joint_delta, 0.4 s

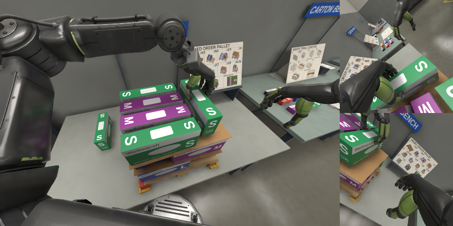R joints 114 83 -87 123 97 -74 17, 396 -299 378, 0 0 -100, 90 44 0, 68, tips 15 5 125, 21 88 126, 4 88 125, -13 89 122, -28 91 109. L joints 116 24 -96 98 110 -55 9, 441 -48 395, -1 0 -100, -41 91 1, 46, tips 15 -16 124, 21 -77 125, 4 -77 126, -12 -77 122, -27 -75 109. Torso joints 407. Base. Camera 101 9 655, 67 10 -73, 14 -99 0

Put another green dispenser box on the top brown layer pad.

R500500500500500500500501t500500500i500500500m500499500r500500500l501500500 L486522492530480518507486t501469492i500517497m500509498r500505500l500501500 B500500500
